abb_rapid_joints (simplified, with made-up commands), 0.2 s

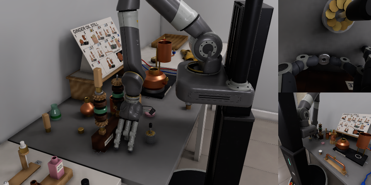R joints -6 41 13 143 34 -11 -98, 357 123 788, 6 8 -99, 9 99 9, 25, tips 0 -27 158, 30 104 172, 0 21 160, -30 107 170. Torso joints 803. Base. Camera 166 1052 1477, 14 -88 -44, -99 -16 0
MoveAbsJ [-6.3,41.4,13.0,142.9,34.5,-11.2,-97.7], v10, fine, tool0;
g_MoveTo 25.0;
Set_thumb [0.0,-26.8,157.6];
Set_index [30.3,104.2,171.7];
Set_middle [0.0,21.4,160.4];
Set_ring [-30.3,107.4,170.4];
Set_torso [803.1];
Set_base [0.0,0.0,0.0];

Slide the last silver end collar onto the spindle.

MoveAbsJ [-6.5,41.0,12.9,143.0,34.5,-10.9,-97.7], v20, fine, tool0;
g_MoveTo 10.2;
Set_thumb [0.0,-22.7,156.2];
Set_index [30.3,97.3,175.1];
Set_middle [0.0,12.8,156.6];
Set_ring [-30.3,102.1,173.4];
